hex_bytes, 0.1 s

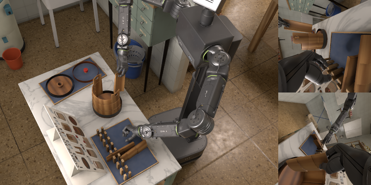R -36 1378 1100, -37 89 -28, 38 -13 -92, 1, tips 12 32 104, 20 45 106, 5 47 105, -9 36 47, -18 35 42. L 12 1497 749, -57 75 -33, 34 -15 -93, 21, tips 12 -22 105, 20 -56 105, 5 -56 105, -9 -34 55, -18 -33 49. Base. Camera 1637, 5 82 58, 100 -6 0

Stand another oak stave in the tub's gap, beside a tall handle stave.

75D7558BC8AF80890CFFF8008008008008008008008008008008008008008008007D681C8AC73C8A27C6BC5800800800800800800800800800800800800800800800800800800
